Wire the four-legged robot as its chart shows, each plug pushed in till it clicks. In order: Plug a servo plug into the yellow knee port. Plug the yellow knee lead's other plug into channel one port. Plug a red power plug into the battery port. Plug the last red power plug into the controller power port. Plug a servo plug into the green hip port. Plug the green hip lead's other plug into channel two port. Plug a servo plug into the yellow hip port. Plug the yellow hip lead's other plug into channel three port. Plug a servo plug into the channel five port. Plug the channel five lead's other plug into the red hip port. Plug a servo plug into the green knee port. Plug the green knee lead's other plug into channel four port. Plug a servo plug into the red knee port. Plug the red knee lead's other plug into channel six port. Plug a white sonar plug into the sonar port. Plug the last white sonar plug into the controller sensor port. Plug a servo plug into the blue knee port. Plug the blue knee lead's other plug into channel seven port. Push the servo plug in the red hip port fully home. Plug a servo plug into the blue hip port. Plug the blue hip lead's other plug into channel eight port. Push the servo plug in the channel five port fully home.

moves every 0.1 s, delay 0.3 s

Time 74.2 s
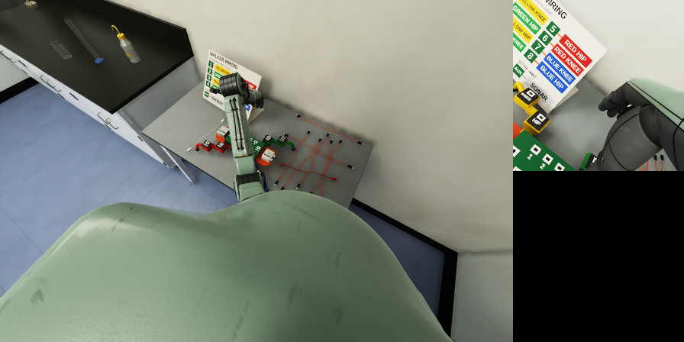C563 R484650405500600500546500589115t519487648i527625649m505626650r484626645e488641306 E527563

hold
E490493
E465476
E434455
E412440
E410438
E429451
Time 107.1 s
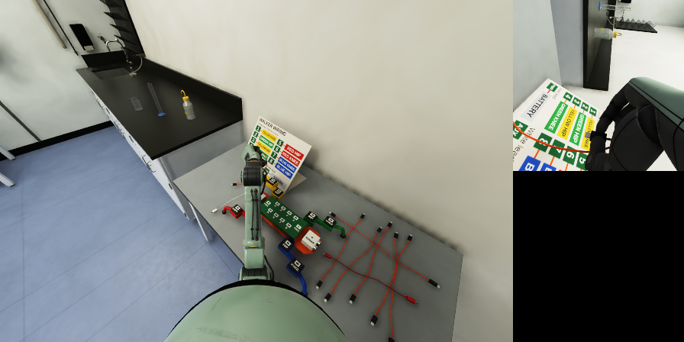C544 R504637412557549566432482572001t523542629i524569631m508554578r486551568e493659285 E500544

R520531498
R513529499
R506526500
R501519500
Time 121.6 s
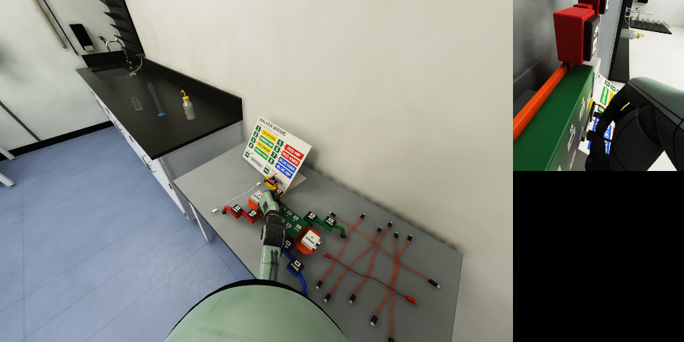C544 R522667372562546563433489574001t522541629i525568631m508553578r486551569e493669236 E500544

R500502500
Rt502505498i501495497m500501499
Rt502506497i501494497r500500499
Rt502507497i501493497m500501498
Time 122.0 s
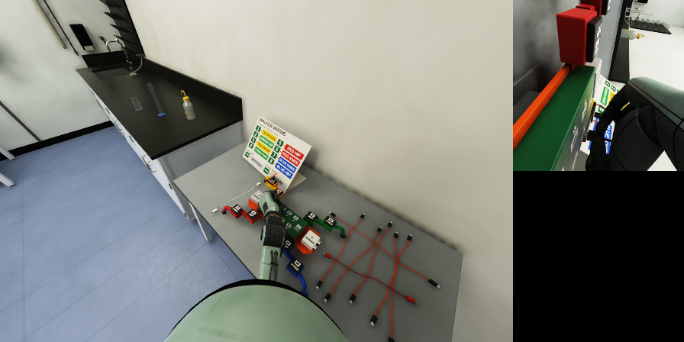C544 R522667372562546563433489574001t522541629i525568631m508553578r486551569e493669236 E500544

Rt501509496i501491495m500500499
R500504501t502514494i502487493
R500505501t503515493i503486492
R501507500
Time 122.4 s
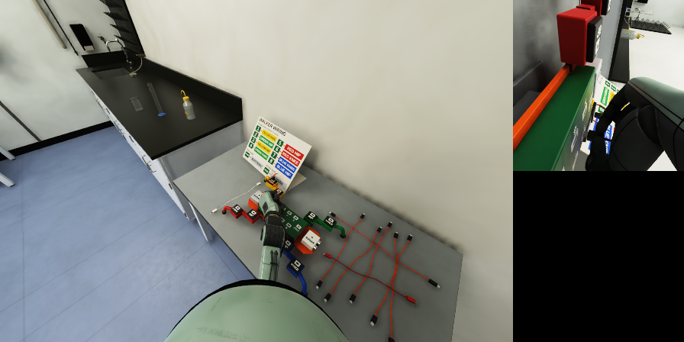C544 R522667372562546563433489574001t522541628i525568631m508554576r486551568e493669236 E500544

R501508501
R501508501i502485491
R501509501
hold
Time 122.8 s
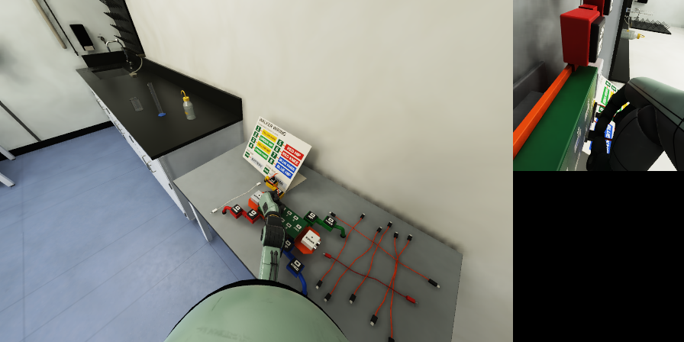C544 R522668373562546563433489574000t521542628i526568631m508554576r486551568e493669236 E500544

hold
hold
R500501501
R500498501
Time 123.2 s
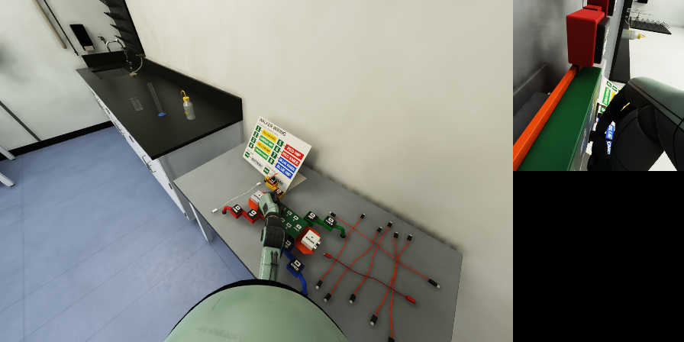C544 R522670373562546563433489574000t520542628i524568631m508554576r486551568e493669235 E500544

hold
hold
hold
Rt502508497i501492496
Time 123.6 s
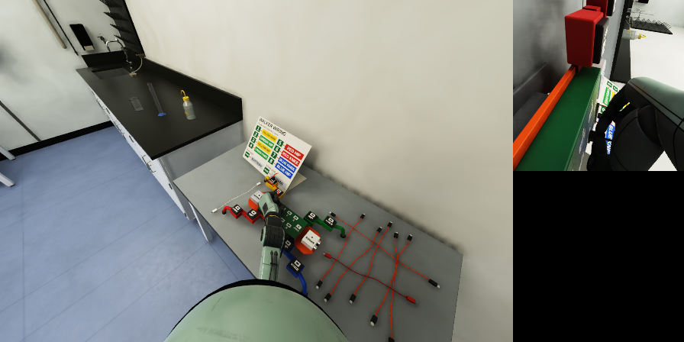C544 R522669372562547563433489574000t521541628i525568631m508554576r486551568e493669235 E500544

Rt499500500i500499500
Rt500499500i500501500
Rt500499500
Rt500499500i500501500
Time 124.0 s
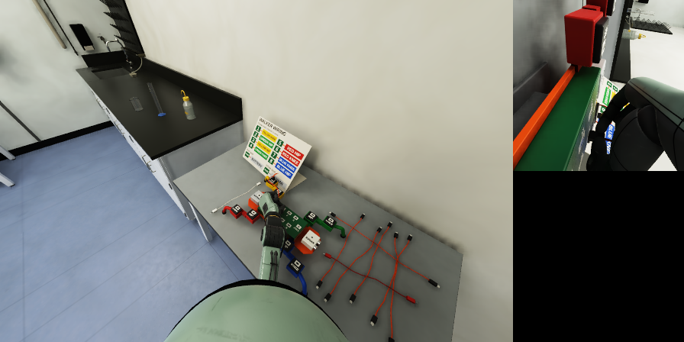C544 R522669372562546563433489574001t521541628i524568631m508554576r486551568e493669235 E500544

Ri500502500
Rt500495500i499506500m500500501r500500501
Rt501491502i499509499m500499506r500498505
Rt502493500i499507499m500498509r500497508
Rt502498500m500498509r500498508
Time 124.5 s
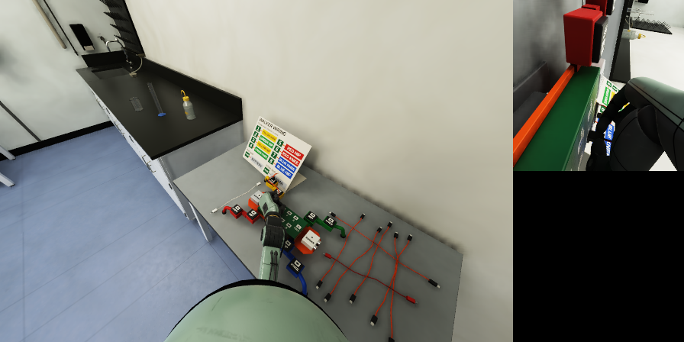C544 R522669372562546563433489574004t520539628i524570631m508554576r486551568e493669235 E500544

Rt501502499m500500507r500499506
Rt500503500r500500504
R496496496
R489490488
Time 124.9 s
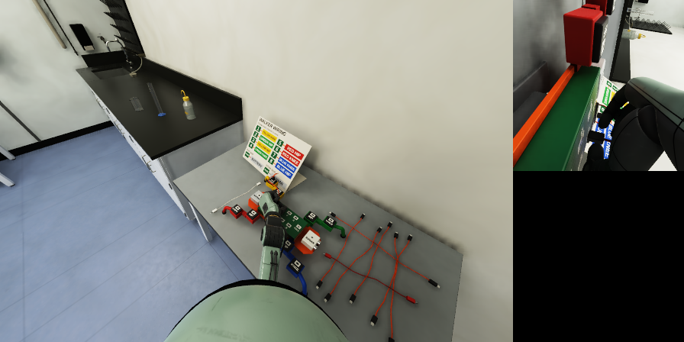C544 R522669372562546563433489574013t522532629i523578630m508552586r487548576e493669235 E500544

R486480485499501502500m499500501
R488468486498503505500
R500462492496506509500m500500501
R519466498494508513500
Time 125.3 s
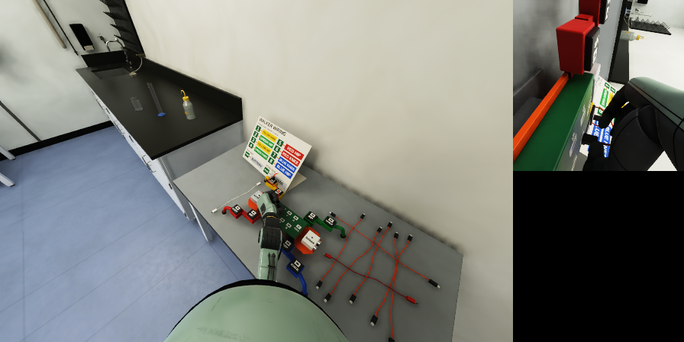C544 R519666369562547563433489574012t522535629i523579630m508553589r487548579e493669233 E500544

R537474502493511517500
R551481503492513521500
R557487498492515524500
R555491490493516524500
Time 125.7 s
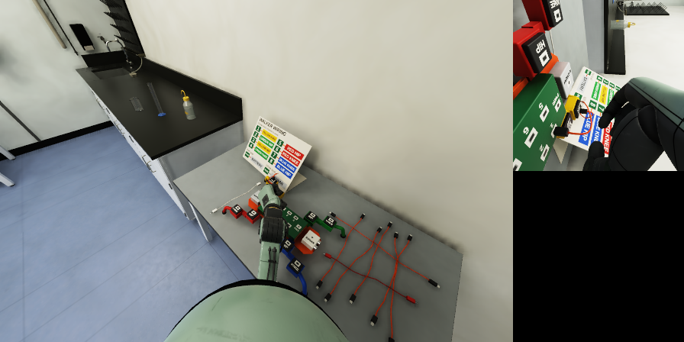C544 R523652366559560554443484581011t522535629i523579630m508552590r487548579e494669241 E500544

R551494482494516524500
R547496475494516524500
R544499471494516524500
R542500469495516524500
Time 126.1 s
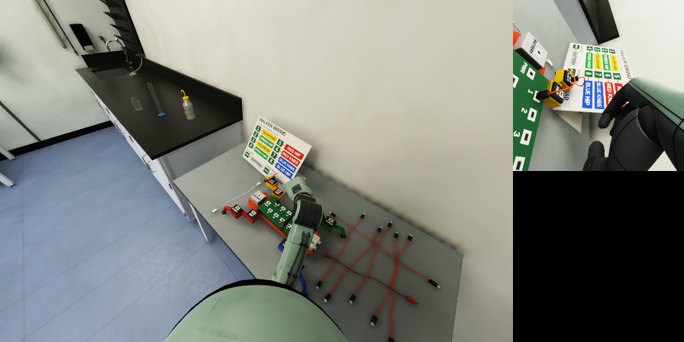C544 R545648362543583535469477592011t522535629i523579630m508552590r487548579e504667261 E500544

R540503467496516525500
R538506464496516525500
R534515461496516524500
R529525459497516524500
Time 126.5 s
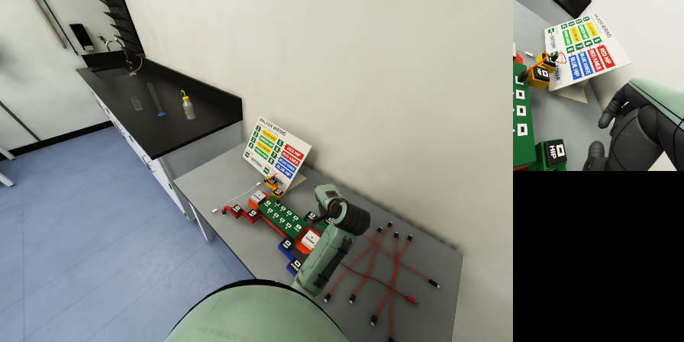C544 R563648348515596522501478597011t522535629i523579630m508552590r487548579e518664266 E500544

R520536459498515523500
R511543461498515521500
R503547464499513519500
R500547467499511516500
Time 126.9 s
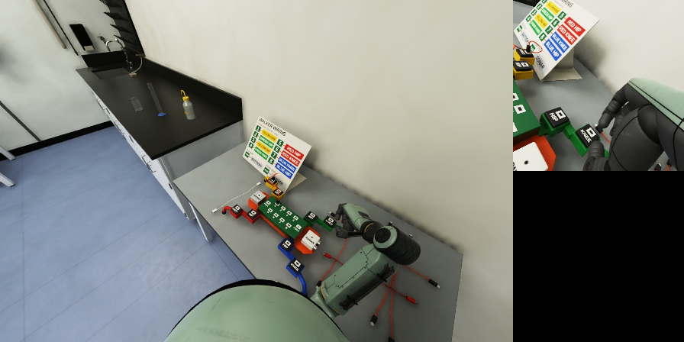C544 R576657330481596519532488594011t522535629i523579630m508552590r487548579e525663260 E500544

R499542471499508512500
R499533477499504506500
R499522485499501502500
R500509494
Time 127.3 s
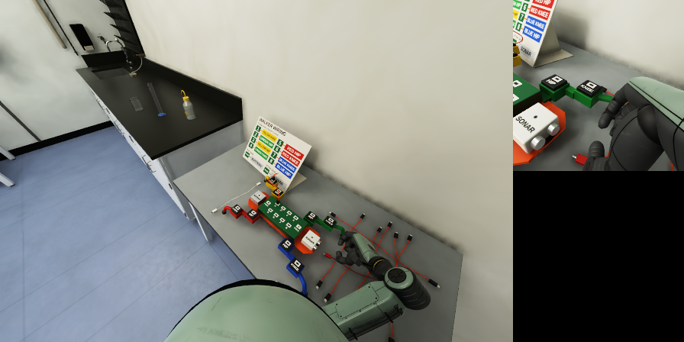C544 R576677315459588524550500586011t522535629i523579630m508552590r487548579e517667249 E500544

hold
hold
hold
R496503506500501500500
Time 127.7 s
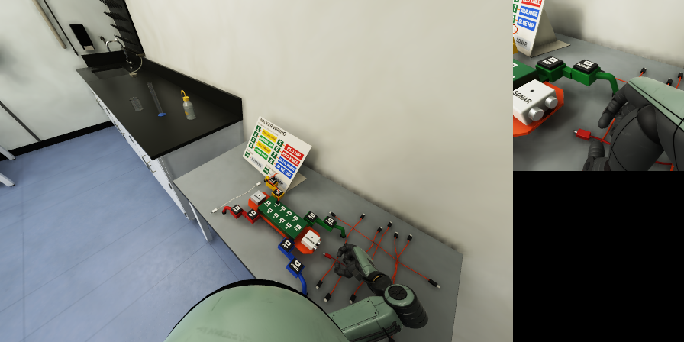C544 R576684310456586524552502585011t522535629i523579630m508552590r487548579e512668246 E500544

R493507511
R492510513500502500500
R492512513500503500500
R494514509
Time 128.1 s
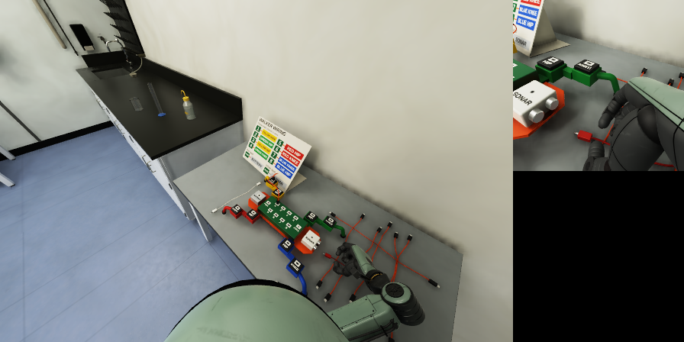C544 R575685311456586525553503585011t522535629i523579630m508552590r487548579e511668246 E500544

R498514505
R500511502
R500508500
hold
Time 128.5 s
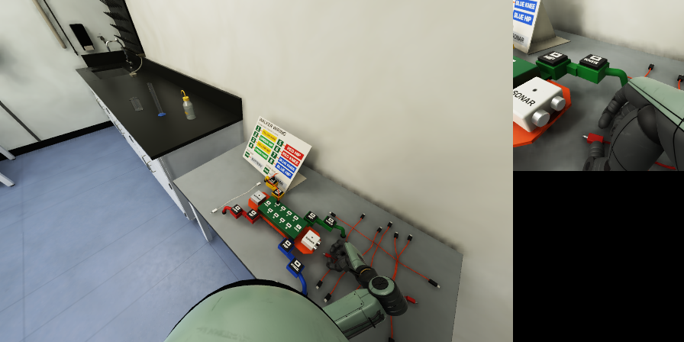C544 R572691316457586525555503584011t522535629i523579630m508552590r487548579e507669246 E500544

hold
Rt500501500i500499500
Rt500504500i500496500
hold
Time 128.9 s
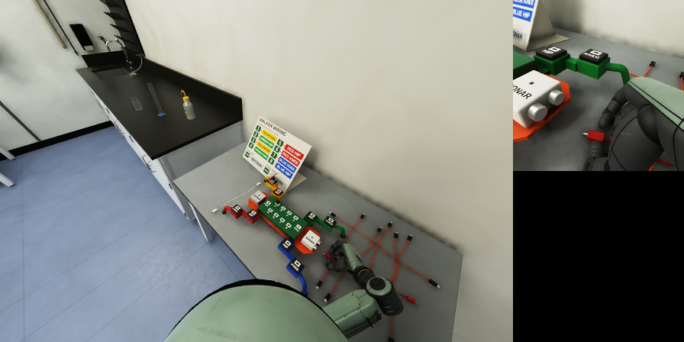C544 R572694317457586526555502584011t522535629i523579630m508552590r487548579e506669245 E500544

Ri500496501
Rt500502500i501496501
Ri501495500
Rt500502500i501495500
Rt500502500i500495500
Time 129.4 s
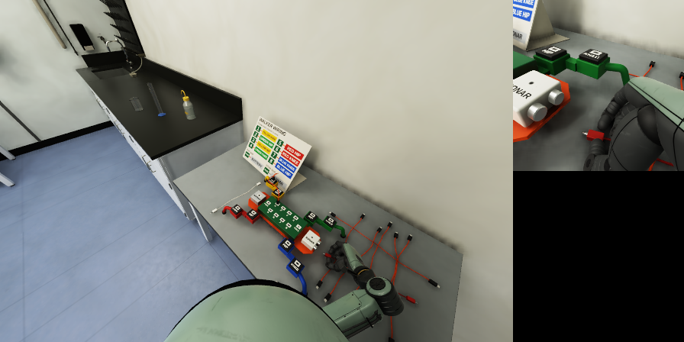C544 R572693317457587526555502584006t522538629i524575630m508552590r487548579e506669245 E500544

Rt500503500i500495500
Rt500500499i500498499
R499502500t500504497i501496497m500500497r500500498
R499500500t501508496i502492495m500499496r500500496
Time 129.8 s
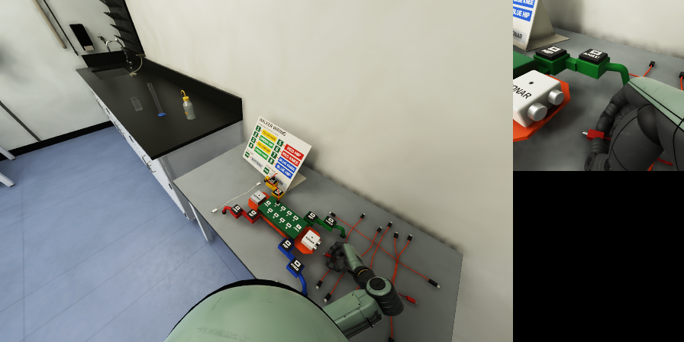C544 R572693316457587526555502584001t522540629i524569631m508552590r487548579e506669245 E500544

R499491499i501493496
R500480497t501507498i501493497m500500496r500500496
R500474488t500504499i500496498m500500496r500500497
R500472478t500503500m500500496r500500497
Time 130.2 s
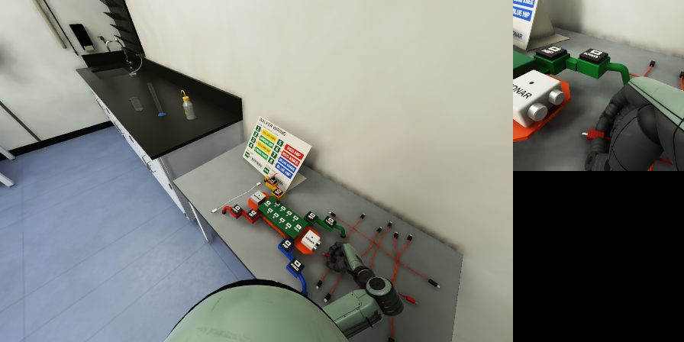C544 R572693316457586526555503584000t522541627i525568630m508552587r487549577e506669245 E500544

R500473472500500499500t500504499m500500496r500501497
R501474470500499497500t501505498i501495498m500500496r500501497
R502476468501497493500t501506497i501494497m500500496r500501497
R503477467501497489500t501507497i501493497m500501497r500501497
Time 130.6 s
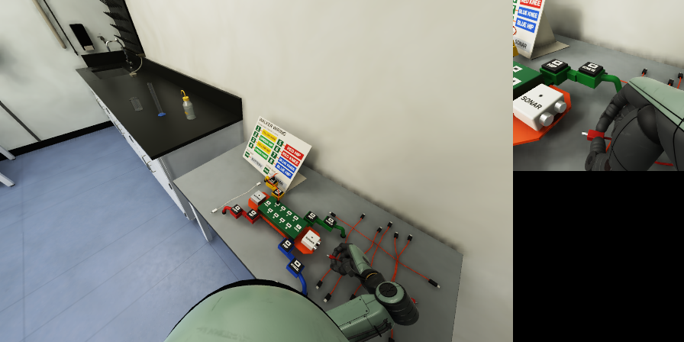C544 R572682310458587526555502583000t522541628i524569630m508552582r487549573e508668245 E500544

R503478467502498486500m500501498
R503479467503499484500i502492496m500502498r500502498
R505479467502499483500
R508479468501498482500
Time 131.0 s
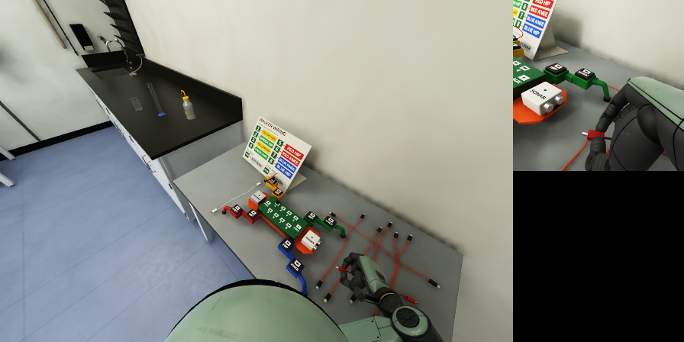C544 R573671295469591527553493584000t522541628i524568631m508553577r486550569e507669243 E500544

R513479472500497483500
R518479477499497483500
R524478483497496483500
R528478488495495484500
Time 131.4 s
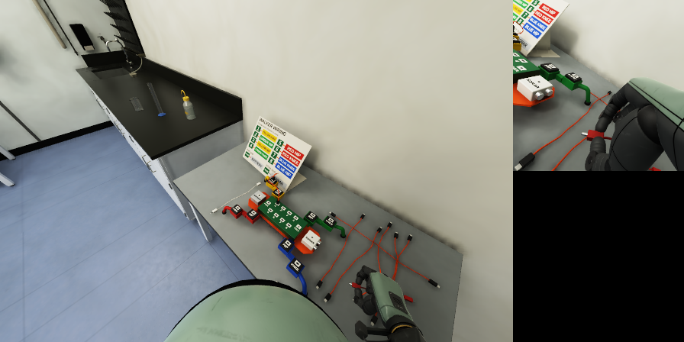C544 R577662281494595530547476585001t522541628i525568631m508554576r486552567e503669240 E500544

R530479493494494485500t501506498i500494497
R531480497494494485500t501505498i500495497
R531479500493494485500t501504499
R530478502492495485500t501505498
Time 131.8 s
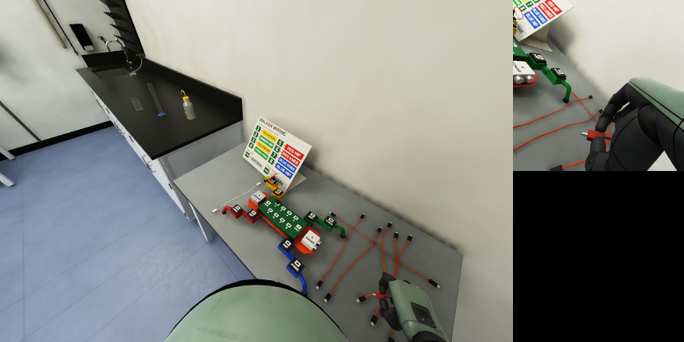C544 R589652274517595525535470589001t522541628i525568631m508554576r486552567e512668239 E500544

R529478503493496484500t501506498i501494497
R529478504494496484500t501507497i502493496
R528477505494497483500
R527476506494498483500t501508497i502492496
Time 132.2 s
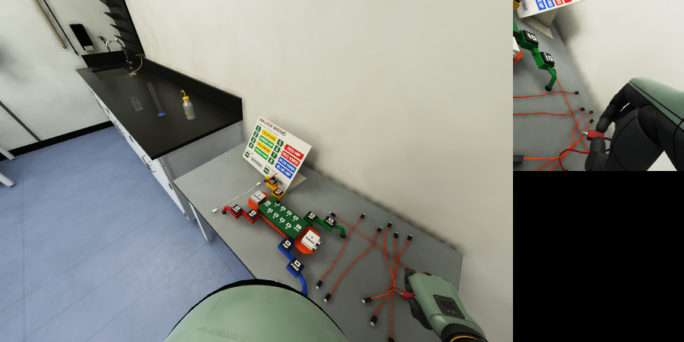C544 R604643274536592517520475595001t522541628i524568631m508554576r486552567e527664238 E500544

R524474507494498484500i501492496
R521471507494498484500
R516468506495498485500
R511465504495499486500
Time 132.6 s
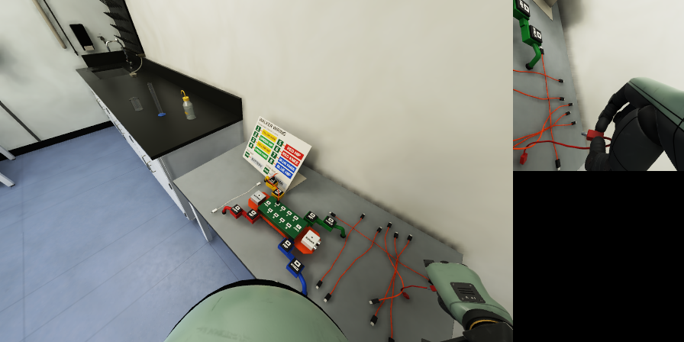C544 R617632276557582510510480598001t523541628i526568631m508554576r486552567e536660240 E500544

R505463503495499486500t501506497i501493496
R502464502495499488500t500504499i500495498
R500468502495500491500t500503499i500496498m500500501r500500501
R500474501496500493500
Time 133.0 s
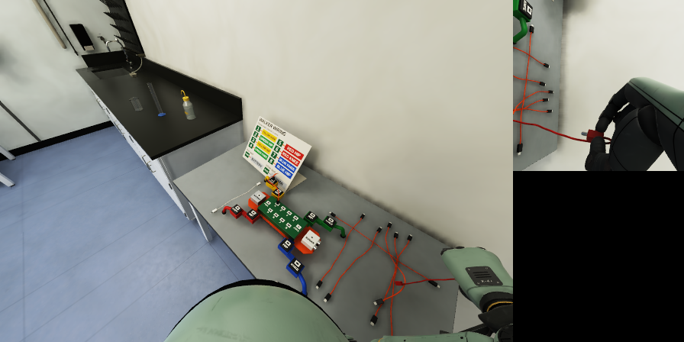C544 R624617278573568505504488599001t522541628i525568631m508554576r486552567e545656242 E500544

R500485501m500499502r500499501
R500496500500500499500r500499501
hold
hold
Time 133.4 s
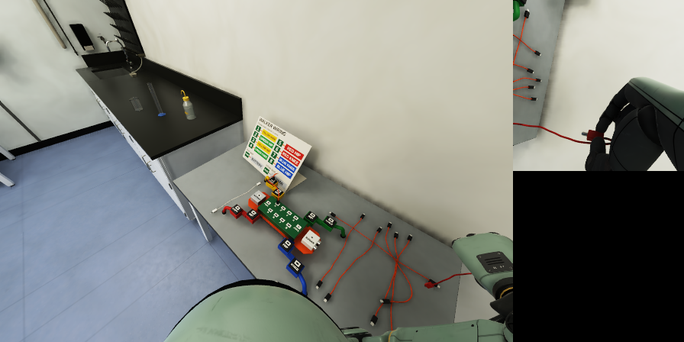C544 R625603278582558502502494600001t522541628i524568631m508554576r486552568e554650244 E500544

hold
hold
hold
hold
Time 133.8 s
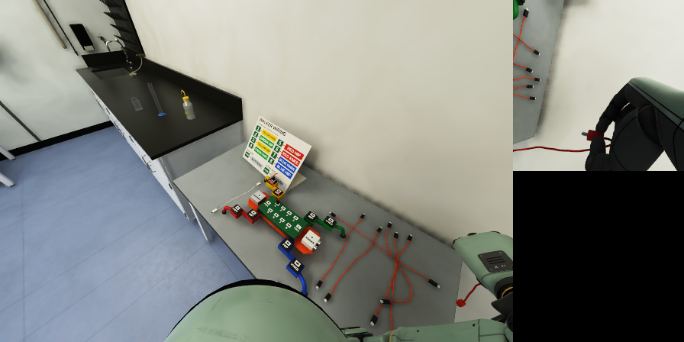C544 R625603278582558502502494600001t522541628i524568631m508553578r486551569e555650245 E500544

hold
hold
hold
hold
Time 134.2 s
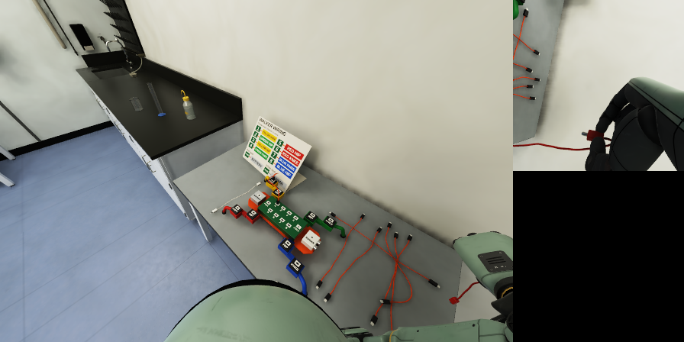C544 R625603278582558502502494600001t522541628i524568631m508553578r486551569e554650245 E500544

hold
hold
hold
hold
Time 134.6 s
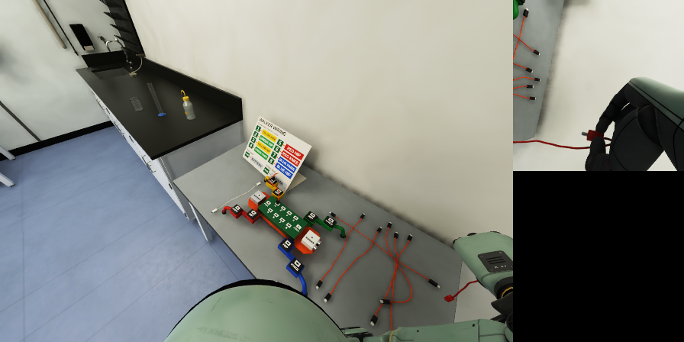C544 R625603278582558502502494600001t522541628i524568631m508553578r486551569e554650245 E500544

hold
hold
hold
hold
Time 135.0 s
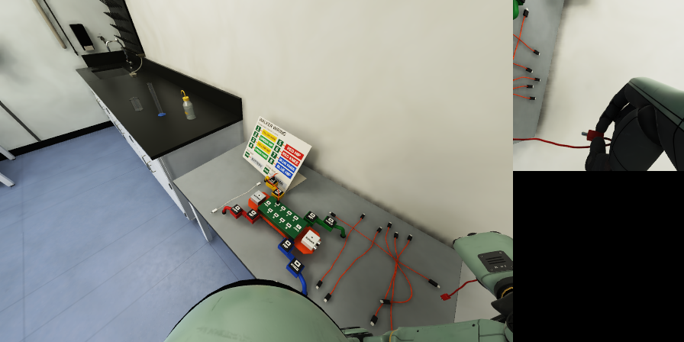C544 R625603278582558502502494600001t522541628i524568631m508553578r486551569e554650245 E500544

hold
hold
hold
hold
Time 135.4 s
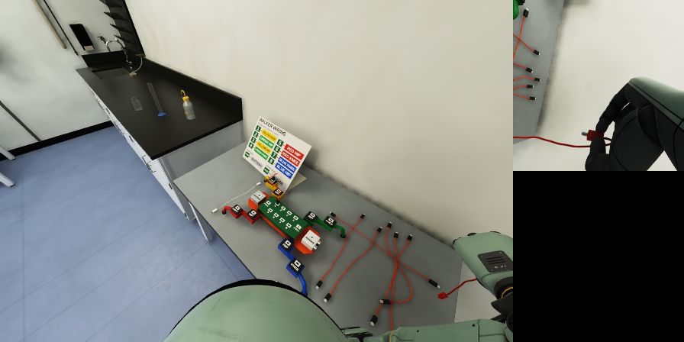C544 R625603278582558502502494600001t522541628i524568631m508553578r486551569e554650245 E500544

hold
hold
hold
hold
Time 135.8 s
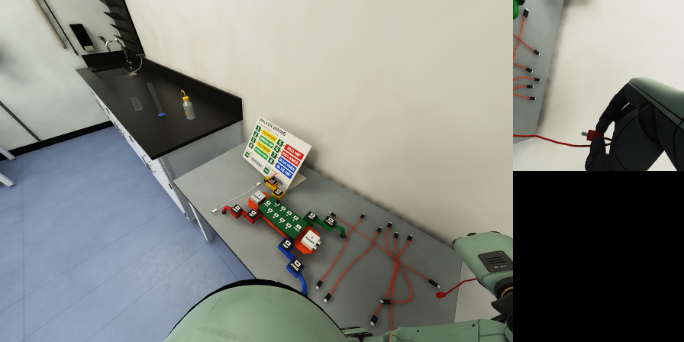C544 R625603278582558502502494600001t522541628i524568631m508553578r486551569e554650245 E500544

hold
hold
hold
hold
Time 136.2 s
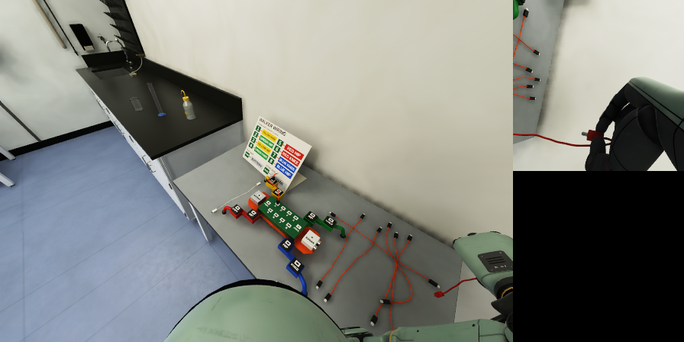C544 R625603278582558502502494600001t522541628i524568631m508553578r486551569e554650245 E500544

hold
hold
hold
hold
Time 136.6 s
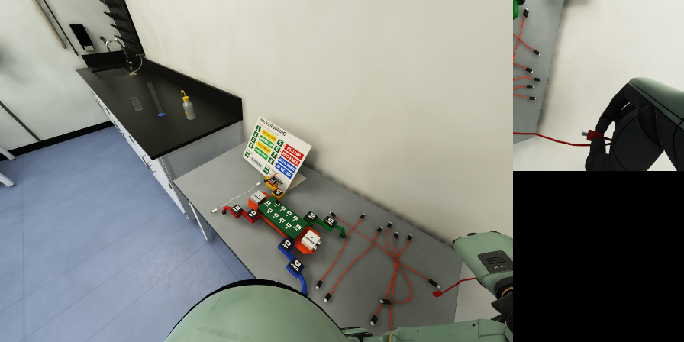C544 R625603278582558502502494600001t522541628i524568631m508553578r486551569e554650245 E500544

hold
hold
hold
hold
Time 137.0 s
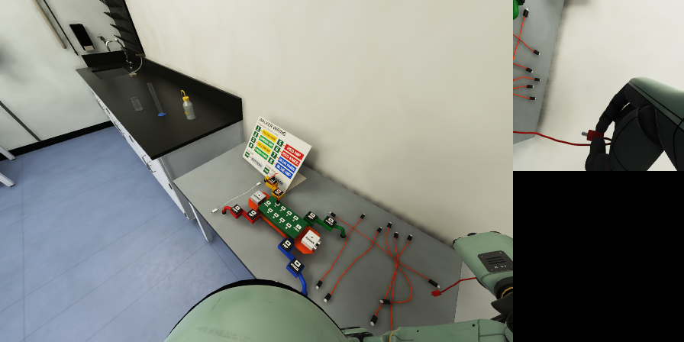C544 R625603278582558502502494600001t522541628i524568631m508553578r486551569e554650245 E500544

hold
R499498501
R498489505501500499500
R495480511502500498500
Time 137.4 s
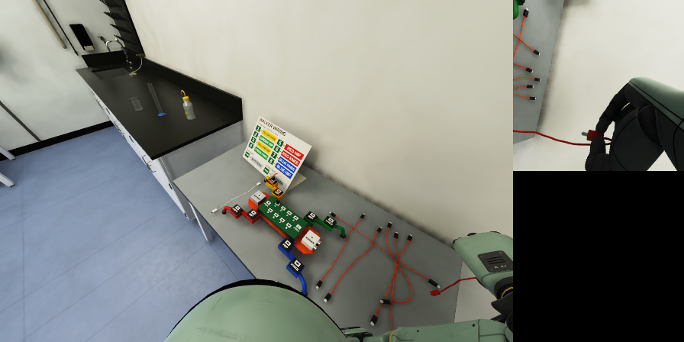C544 R625603278582558502502494600001t522541628i524568631m508553578r486551569e554650245 E500544

R489476522503498497500
R484477533504496496500
R482479540504494496500
R480481543504492496500
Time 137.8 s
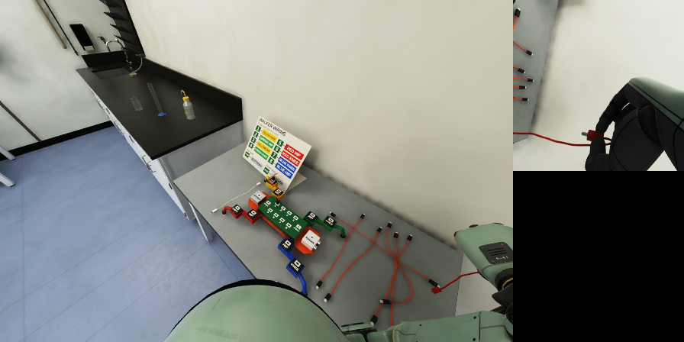C544 R623597282583556503502491600001t522541628i524568631m508553578r486551569e557647246 E500544

R478484547503491497500
R475486551502490499500t501503499i501495497
R473487553501489499500t501504499
R471488554501488499500i501494497m500500499
